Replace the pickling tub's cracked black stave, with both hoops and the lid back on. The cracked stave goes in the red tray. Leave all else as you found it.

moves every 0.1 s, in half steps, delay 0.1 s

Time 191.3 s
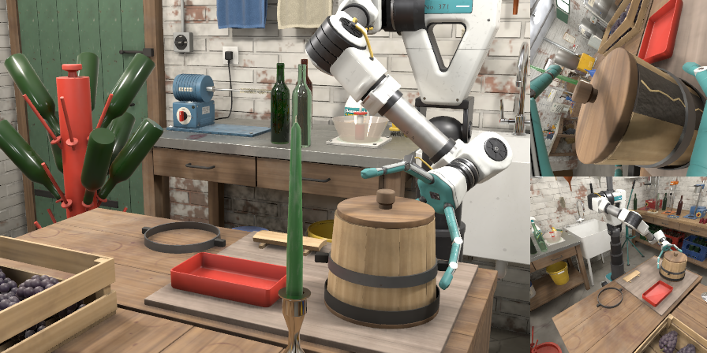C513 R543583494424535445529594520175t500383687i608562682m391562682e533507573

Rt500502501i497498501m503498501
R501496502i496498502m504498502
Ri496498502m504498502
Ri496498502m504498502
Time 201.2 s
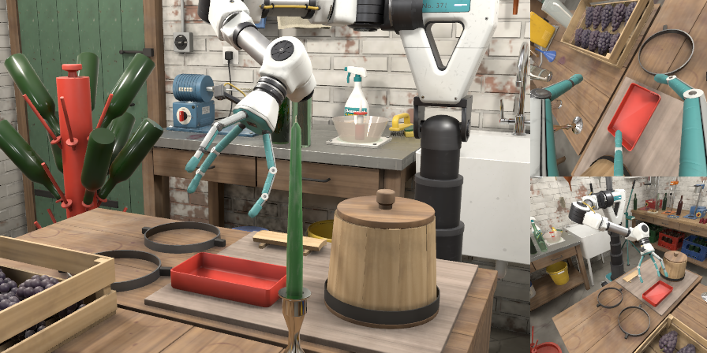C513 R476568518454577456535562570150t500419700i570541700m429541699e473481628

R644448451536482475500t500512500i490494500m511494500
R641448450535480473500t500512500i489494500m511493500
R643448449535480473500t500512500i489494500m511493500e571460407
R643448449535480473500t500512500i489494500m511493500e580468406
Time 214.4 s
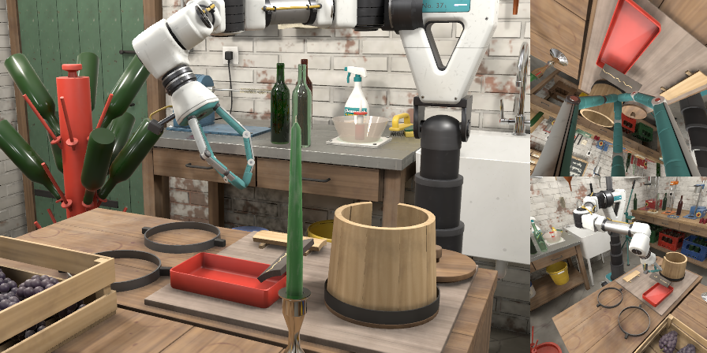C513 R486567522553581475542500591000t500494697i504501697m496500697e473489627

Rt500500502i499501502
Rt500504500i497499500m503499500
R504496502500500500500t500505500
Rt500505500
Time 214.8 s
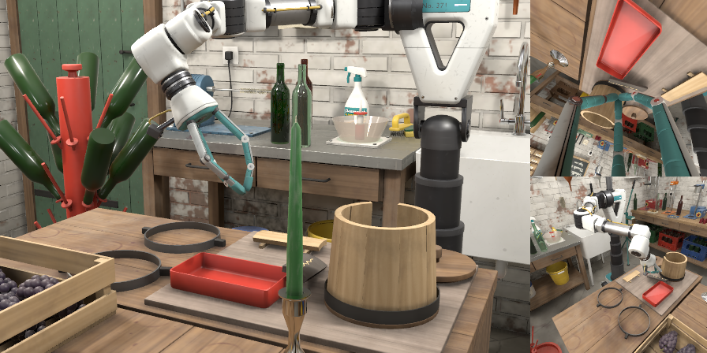C513 R486568521553581475543500590000t500493700i505502700m495503700e473490627

Rt500505498i493496497m508496497
Rt500505498i492496497
R503498501i492495497m508495497
R506500501504506500500t500503499i494497498m506497498
R514506503512518497500t500493499i504503499m496503499
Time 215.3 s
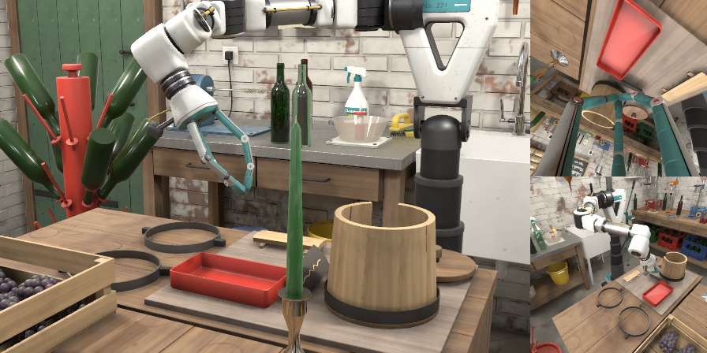C513 R486568521553581475543500590000t500494700i505503700m495503700e473490627

R525514503522532493500t500481500i516510500m484510500
R533520503531544490500t500477500i521512500m479512500
R539524501536552486500e504496491
R539526501541558486500
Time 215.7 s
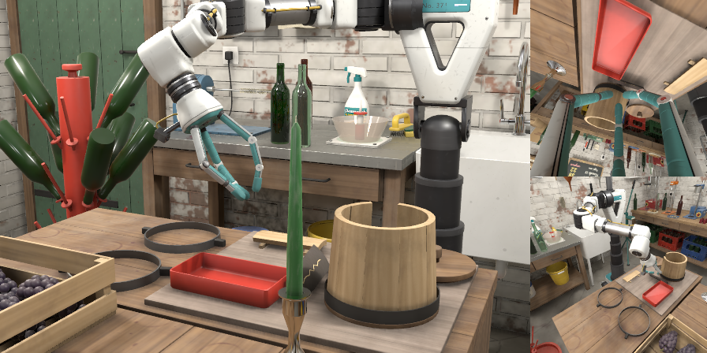C513 R489571522552582476557488581031t500477700i518511700m482511700e473490627

R540526503541560486500
R540526503542560488500
R540526503542558488500e508492486
R542526502540560489500e507490481
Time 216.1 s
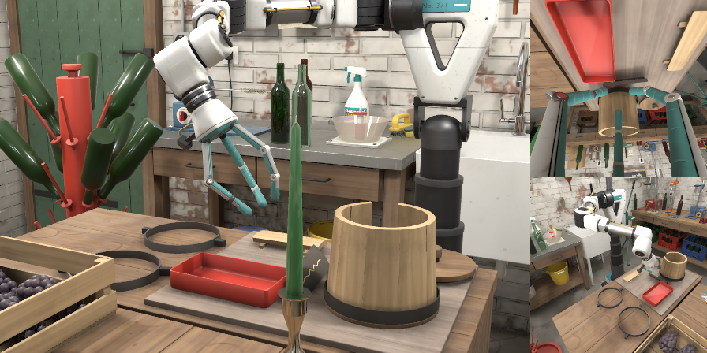C513 R495576522551583478579465551047t500470700i526515700m474515700e474489626

R542526502540560489500e507494481
R540526503540560489500e508494483
R537526502537558488500e509496480
R534524502534552490500
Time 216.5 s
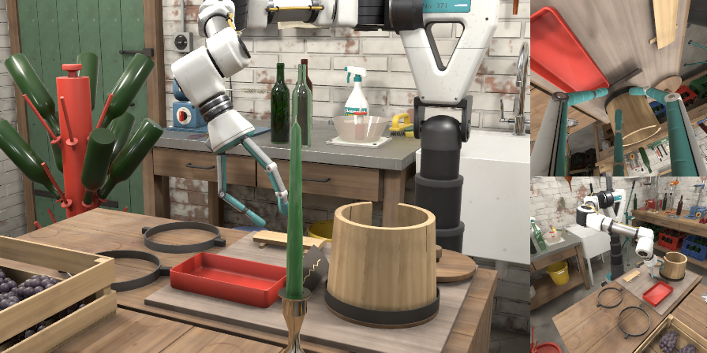C513 R502581522549585481587452510047t500470700i526515700m474515700e475487623

R533526500528542492500
R529530498520530494500
R524530497512520497500
R518522498
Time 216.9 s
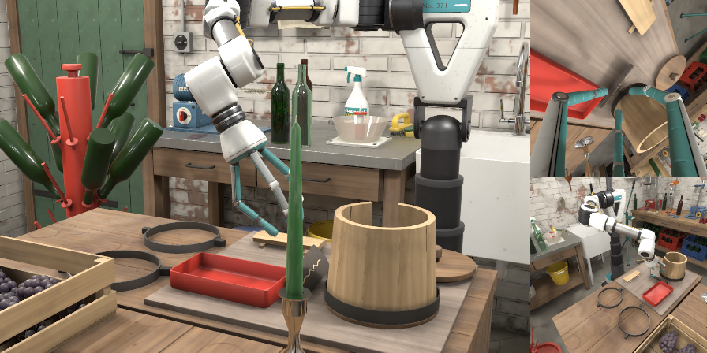C513 R507586522549585483582448477047t500470700i526515700m474515700e477487619

R511508498
hold
R504498502500500500500
hold
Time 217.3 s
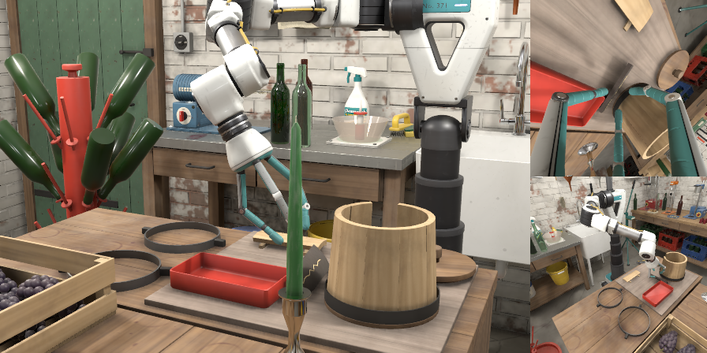C513 R509589522549586483581448472047t500470700i526515700m474515700e477488618

hold
R515518498
R527540494500502500500e512520481
R535556492
R536556489
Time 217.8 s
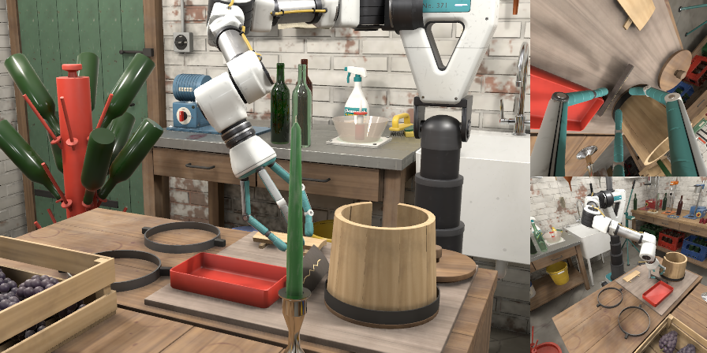C513 R512594521549586483581448471047t500470700i526515700m474515700e478489617

R530548491
R525536494
R516520495
R509508499
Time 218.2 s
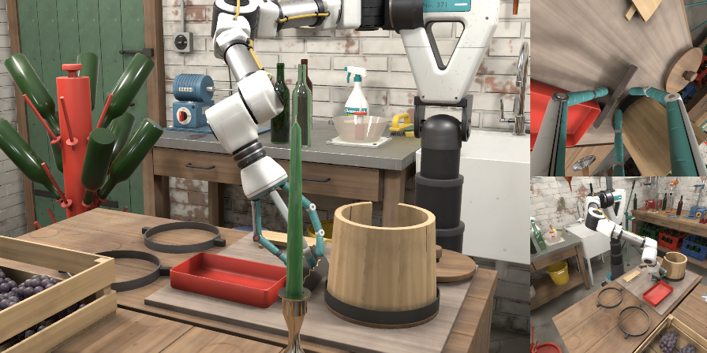C513 R516602520549586483581448471047t500470700i526515700m474515700e481494613

hold
hold
Rt500503500i497498500m504498500
Rt500505500i495497500m505497500
Rt500505500m506497500
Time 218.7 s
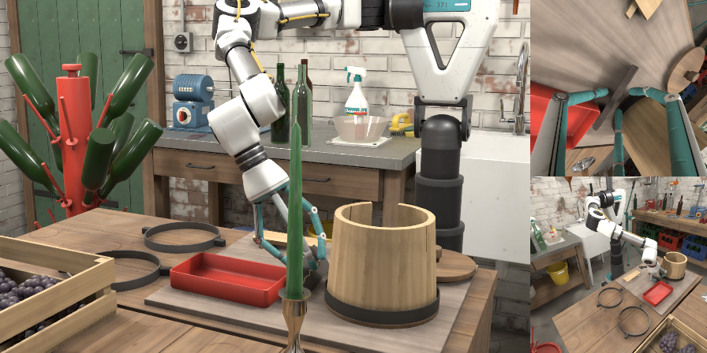C513 R517603519549586482581448471044t500471700i525514700m476514700e481495612

Rt500505500i495497500m505497500
Rt500505500i495497500m505497500
Rt500505500i495497500m505497500
Rt500505500i495497500m505497500
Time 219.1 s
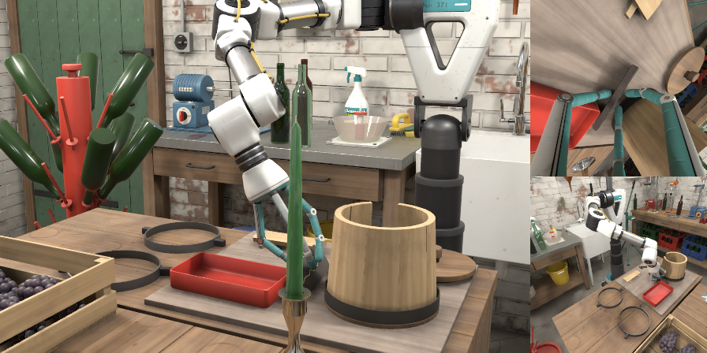C513 R517603519549586482581448471029t500478700i518510700m482510700e481495612

Rt500505500i495497500m505497500
Rt500505500i495497500m505497500
Rt500505500i495497500m505497500
Rt500501500i495497500m506497500
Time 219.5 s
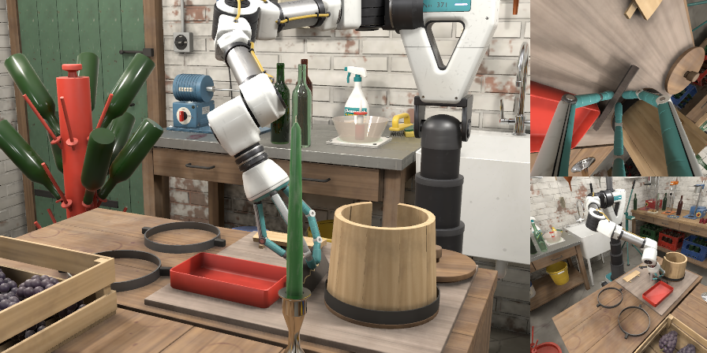C513 R517603519549586482581448471017t500484700i512507700m488507700e481495612

Ri495497499m501499499
Ri494496499
Ri495496499
Ri495497500
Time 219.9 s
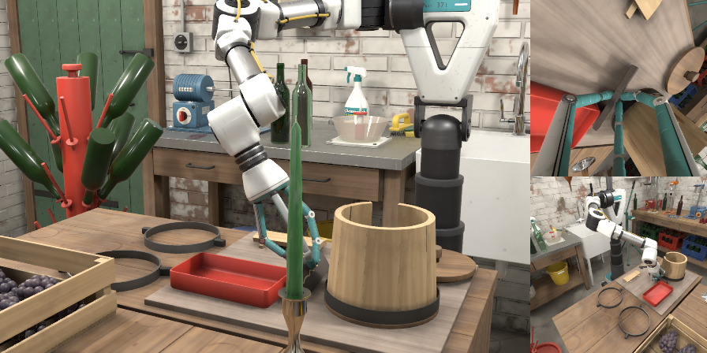C513 R517603519549586482581448471012t500483700i507505700m490506699e481495612

Ri495496499
Rt500510497i490493495m510494496
Rt500519493i480487489m521488491
Rt500527489i472482483m529483485
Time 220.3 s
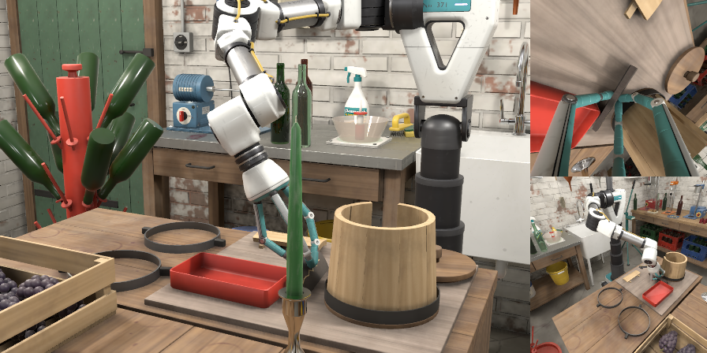C513 R517603519549586482581448471007t500484700i503504699m493504698e481495612

hold
R504494502
R501480502
R498460504
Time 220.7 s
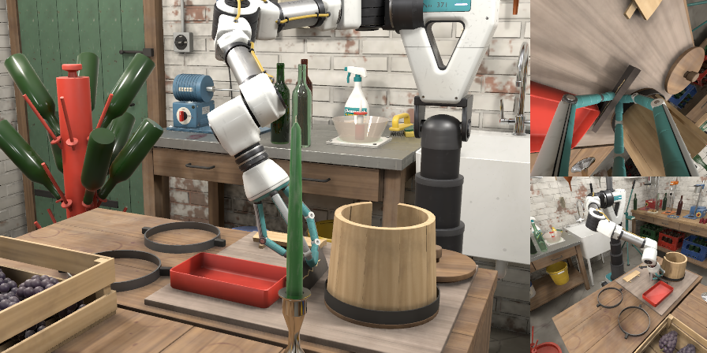C513 R517603519549586482581448471004t500486698i502505699m494504698e481495612

R489432505499492503500e490466511
R478414507497484507500e491454508
R471422502494466513500
R466440498493452519500
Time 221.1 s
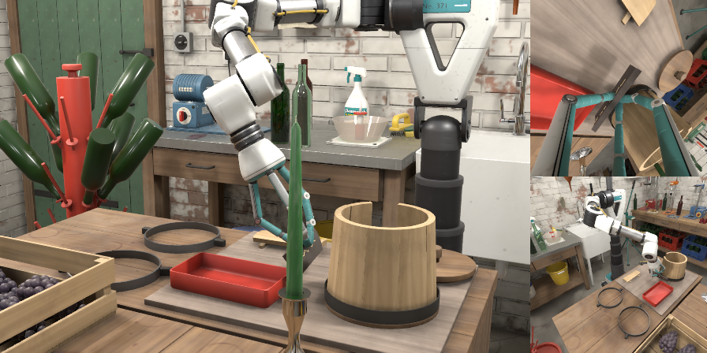C513 R514592520548587484583450476004t500486698i502505699m494504698e479489614

R465460494492442521500
R466466491492438521500e524492463
R465472494492438521500e526488460
R465474494492436521500
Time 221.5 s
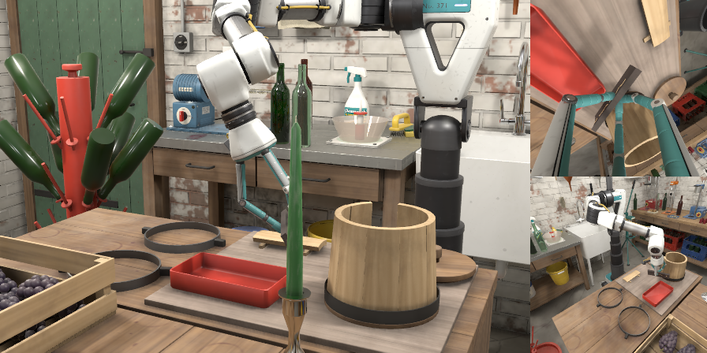C513 R507585520540591495591460510004t500486698i502505699m494504698e482486611

R465482494494436520500
R465488494496436519500
R465496494498436515500
R465502494500436514500e540518451
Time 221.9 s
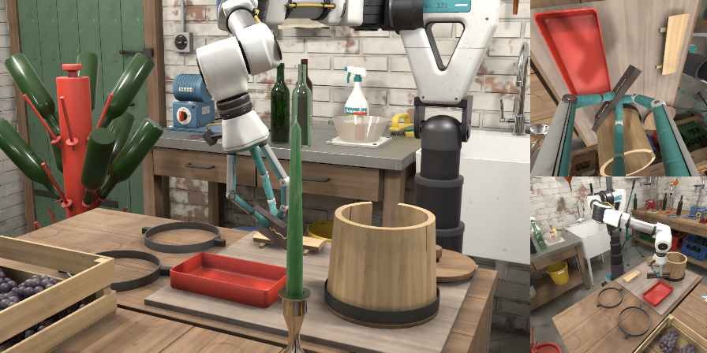C513 R499583519529596505584472546004t500487698i502505699m494504698e486485604

R466508495501436513500e544520446
R468512494503436512500e549518450
R471512495502442511500
R472510497501452509500
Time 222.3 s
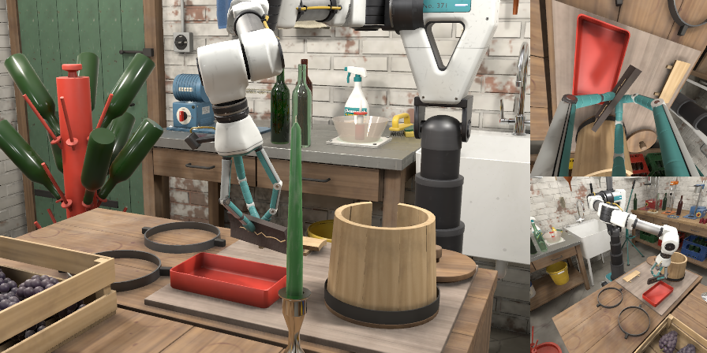C513 R492585518518597516562476575004t500487698i502505699m494504698e493487596

R473512498502464506500
R472512501500474504500
R479510501
R488504500499494503500
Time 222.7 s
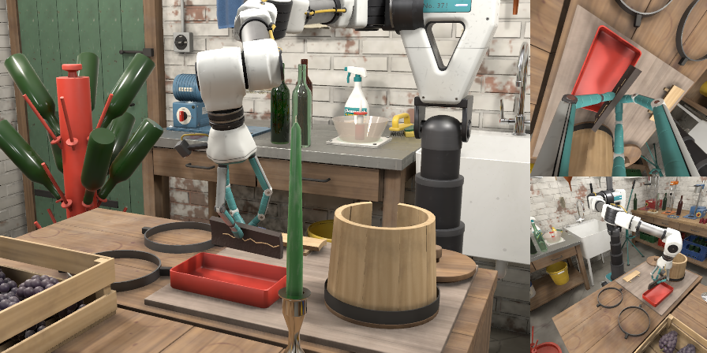C513 R486587518511597520545478586004t500487698i502505699m494504698e498490591

hold
R501498502
hold
R502496503500500500500
R504496502
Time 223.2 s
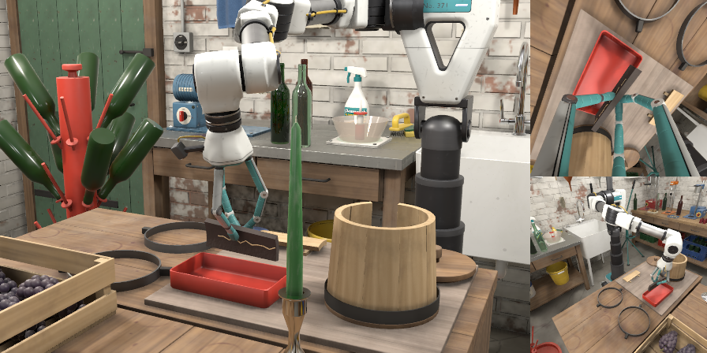C513 R484588518510598520544478587004t500487698i502505699m494504698e499491590

hold
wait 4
R505496504
hold
hold
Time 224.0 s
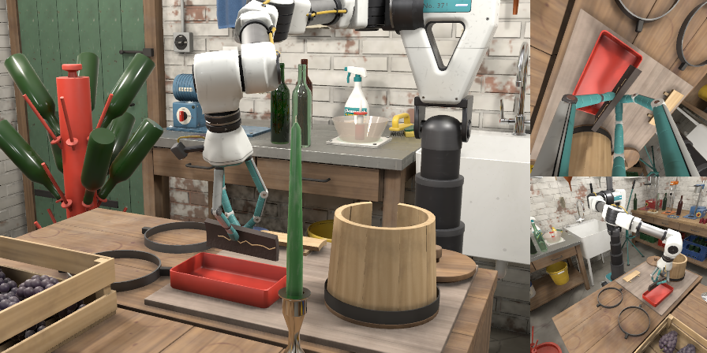C513 R485588518510597520544478587004t500487698i502505699m494504698e499492590

hold
R501518509500494500500
R498540515500488500500
R498558515500488500500
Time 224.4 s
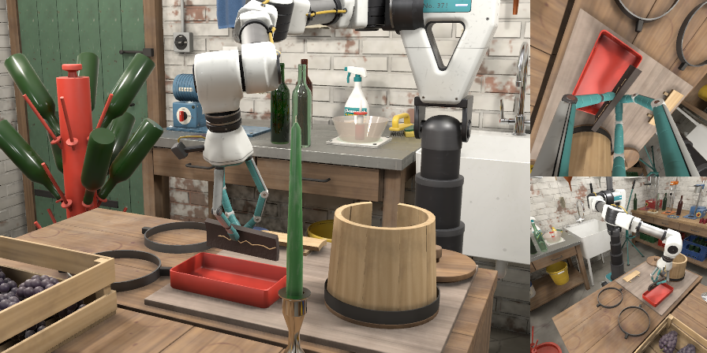C513 R485589518510598520543478587004t500487698i502505699m494504698e499492591

R498558508
R503550505e526536481
R504536502
R504520502
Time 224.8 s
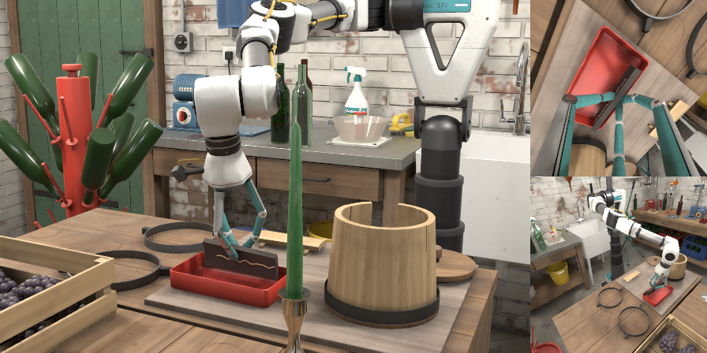C513 R484599520509597521539477589004t500487698i502505699m494504698e501498590

R504506502
hold
hold
R503498501t500512496i486490493m514492494
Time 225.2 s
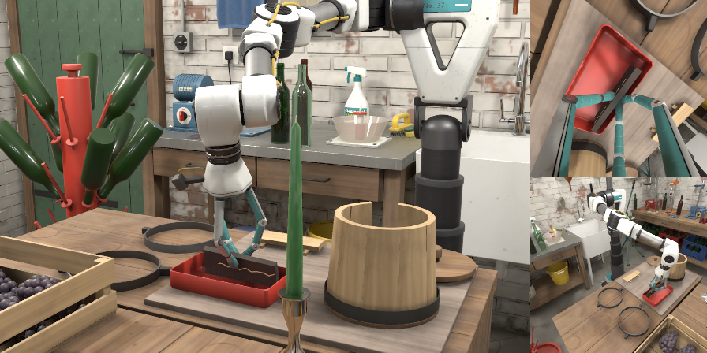C513 R484602520509597520539478589004t500487698i502505699m494504698e502499589

R501498497t500499500i500500501m500500501
R498500494498500501500i501500500m499500500
R497500492497500502500t500499500i501500500m499500500
R496500490492498505500t500499500i501500499m499500499
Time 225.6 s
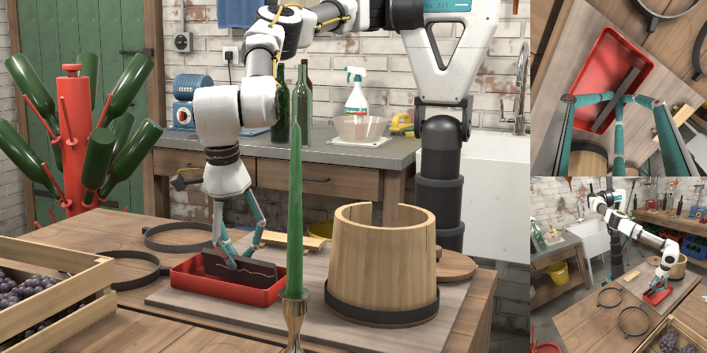C513 R483602519509598520539478590009t500484699i503506700m492506699e504500588

R498498489488500508500t500498499i502501499m498501499
R495496489486500509500t500491500i513505500m489505500
R495496489484500508500t500483501i523510500m482509501
R496488490484500508500t500480501i523510500m481510501
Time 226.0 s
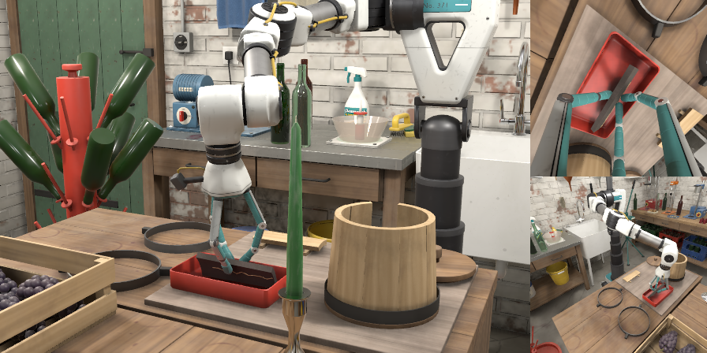C513 R482603516505599514539486591022t500478698i511509699m486509698e500499590

R498476494484500508500t500482501i519509501m484509501
R501450497490504506500t500487500i513506500m488507500e472460523
R507426503495510508500t500494500e476450518
R520408516500526512500t500499500i504502500m496502500e475434523
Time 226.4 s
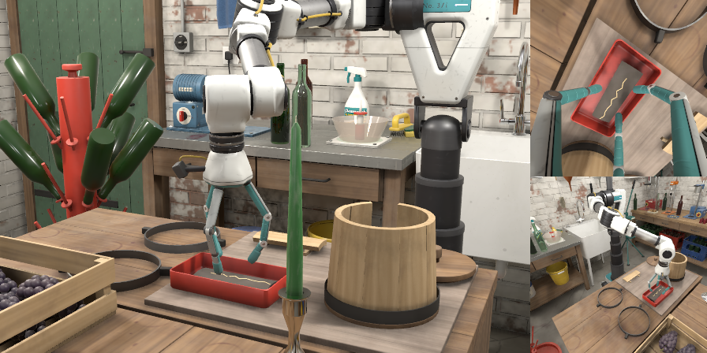C513 R481598514500600505541495591070t500455699i535520699m466520699e494494596

R535410532501542516500t500503500e472426530
R550438549500556522500
R559472560500562526500
R566500567501564528500
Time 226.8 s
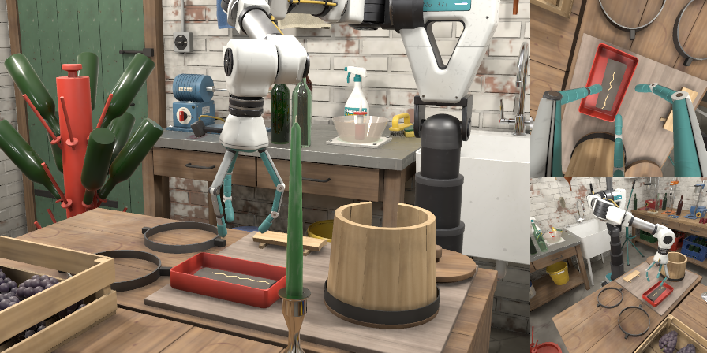C513 R486584520491599506563501578072t500457699i537521700m464521699e488481601

R566508567500564526500
R566510567498566527500e505482497
R566508567497566528500e511480491
R566508567492564529500
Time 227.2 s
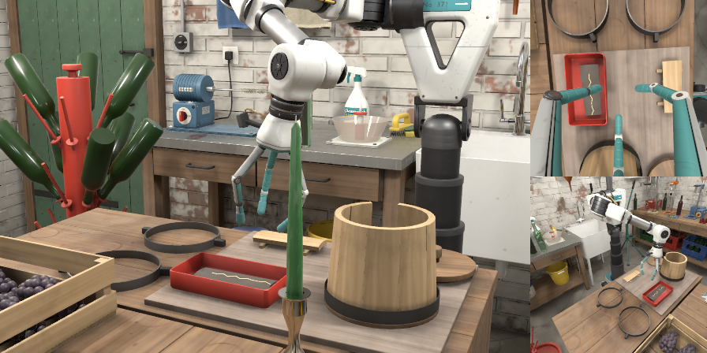C513 R496586532478597511587514548072t500457699i537521700m464521699e487476603

R566508567489564531500
R566510567487562532500
R566510567485562533500
R565510565484560531500e529502467
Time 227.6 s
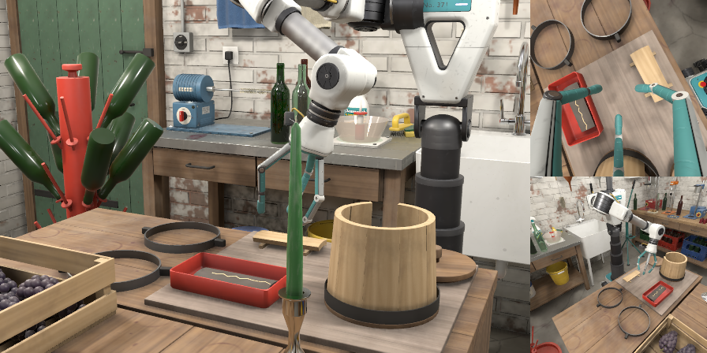C513 R506587544465592515594534511072t500457699i537521700m464521699e490473601

R563512566484558531500
R560512561485554529500
R554516556488546526500
R543520546491534520500
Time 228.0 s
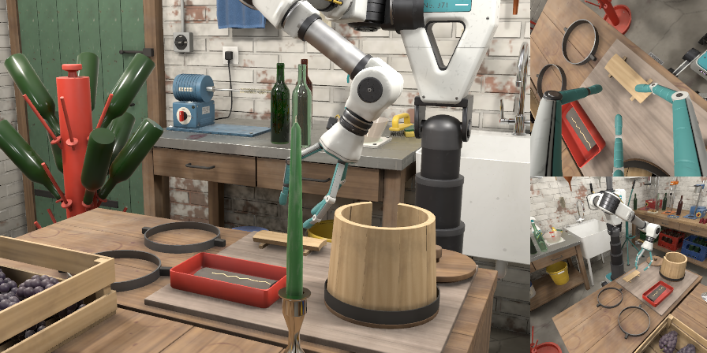C513 R516590556454587520584550476072t500457699i537521700m464521699e495474595

R535522537494522513500
R522516524
R513508513
R506502506
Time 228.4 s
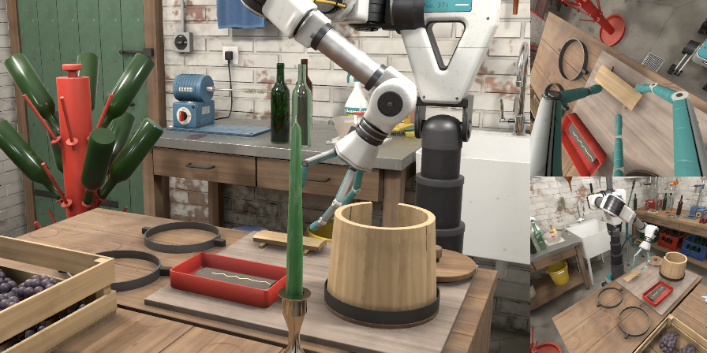C513 R521593562451584524576555464072t500457699i537521700m464521699e499478591

hold
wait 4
R502498499
hold
hold
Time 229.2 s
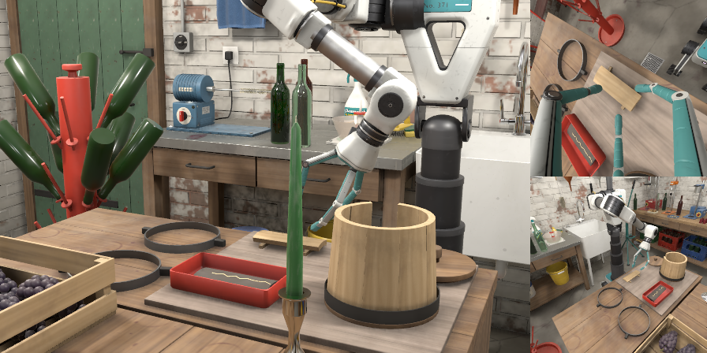C513 R522593562451584524576554464072t500457699i537521700m464521699e499478591

hold
R496526500
R488554500498502501500e488564508
R489568502e486576511
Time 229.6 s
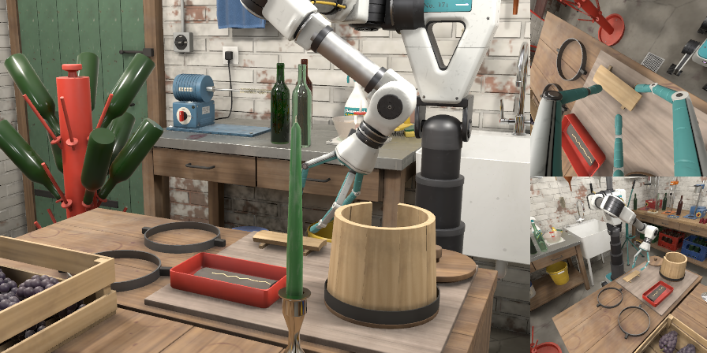C513 R521596562451584524576555464072t500457699i537521700m464521699e499479591

R496560500e489572512
R500534500e494544509
Re498522504
R503502501
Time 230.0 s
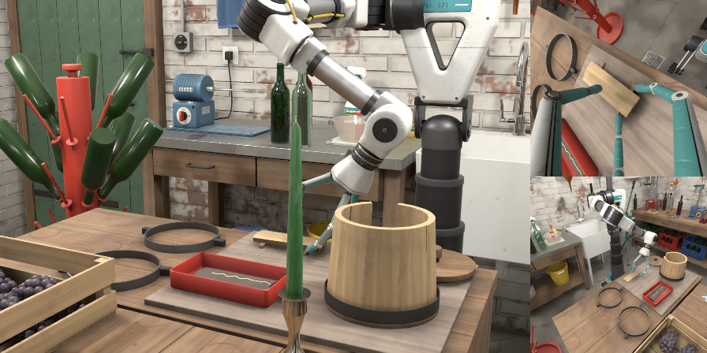C513 R520605562451584524575555463072t500457699i537521700m464521699e497491592

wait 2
Rt500503500i498499500m502499500
R503498501t500505500i496498500m504498500
Rt500505500i496498500
Rt500505500i496497500m504498500
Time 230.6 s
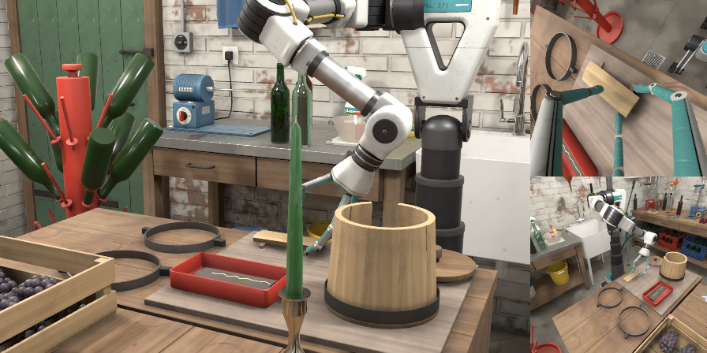C513 R520606562451584524575554463066t500461699i535520700m466520699e497492592

Rt500505500i496497500m504498500
Rt500505500i496497500m504498500
Rt500505500i495498500m504498500
Rt500505500i495498500m504497500
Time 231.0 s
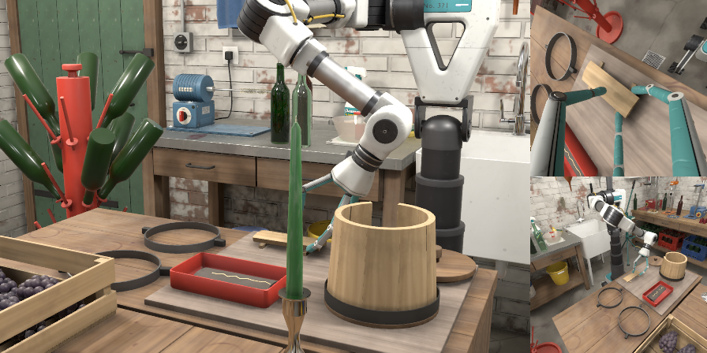C513 R520606562451584524575554463056t500467699i531517700m470517699e497492592

Rt500505500i499500500m499500500
Rt500505500i500501500m500501500
Rt500505500m500501500
Rt500505500
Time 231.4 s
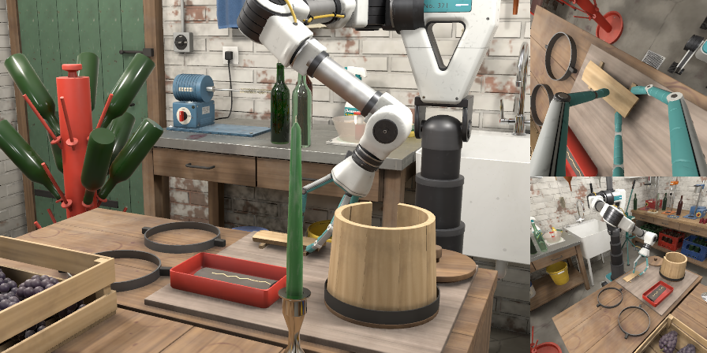C513 R520606562451584524575554463051t500474699i530517700m469517700e497492592

Rt500505500
Rt500505500
Rt500505500
Rt500505500
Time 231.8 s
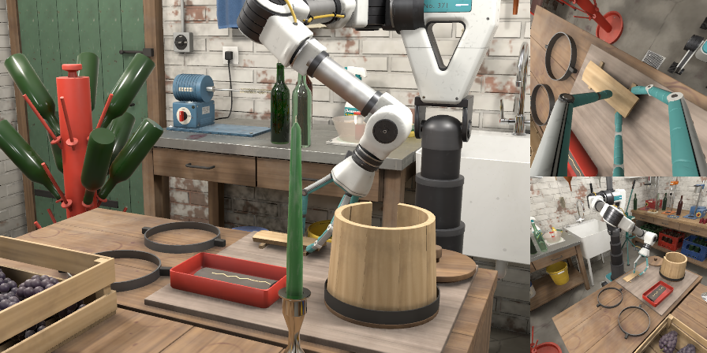C513 R520606562451584524575554463047t500480699i530517700m469517700e497492592

Rt500505500
Rt500505500
Rt500505500
Rt500505500
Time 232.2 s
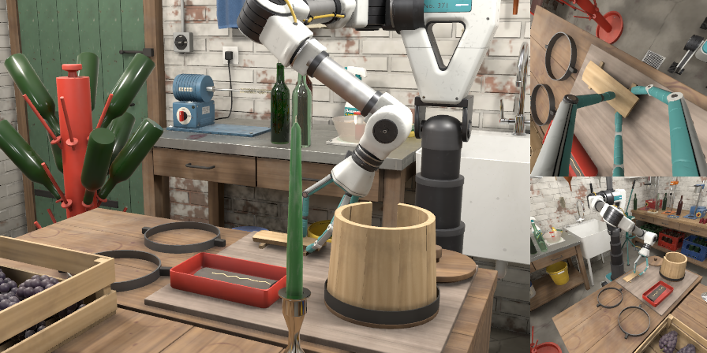C513 R520606562451584524575554463043t500487699i530517700m469517700e497492592

Rt500505500
Rt500505500
Rt500505500
Rt500505500
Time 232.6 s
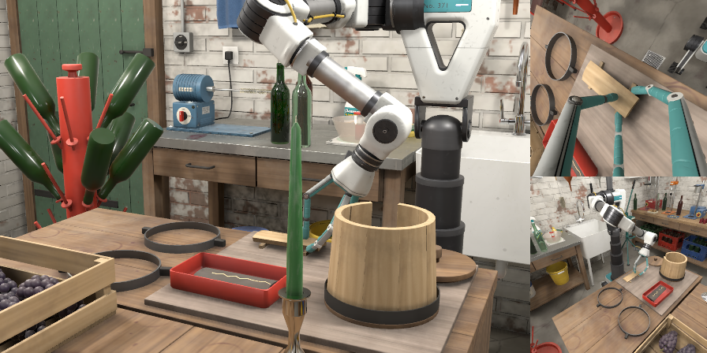C513 R520606562451584524575554463038t500493699i530517700m469517700e497492592

Rt500502499i495497499m505498499
Rt500505497i489494497m510494497
Rt500505497
Rt500507498i488493498m512493498
R503496501t500507498i487493497m513494497
R501488502t500508498i485493497m515493497
R499476503t500508497i484492496m517492496
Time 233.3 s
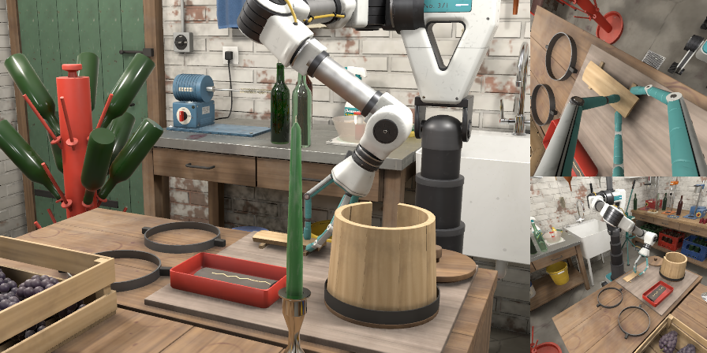C513 R520606562451584524575555463033t500497698i529516700m471516699e498492592

R493460504t500508497i482491495m518491496
R490448506
R483438511t500505498i481493495m518493495
R478432514i480494495m519495495
